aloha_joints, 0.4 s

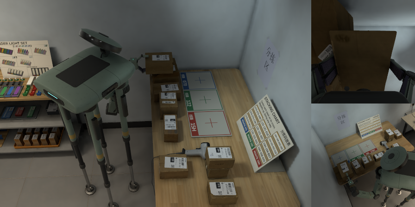R joints -85 22 44 132 79 79 123, 634 63 205, 64 -77 0, 0 0 100, 120. Torso joints 584. Base. Camera -733 -1051 1438, 57 44 -69, 60 -80 -1
[-1.487, 0.387, 0.774, 2.300, 1.377, 1.376, 2.153, 1.00, 0.584, 0.000, 0.000, 0.000]

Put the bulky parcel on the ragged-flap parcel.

[-1.487, 0.388, 0.773, 2.299, 1.377, 1.376, 2.154, 0.86, 0.584, 0.000, 0.000, 0.000]
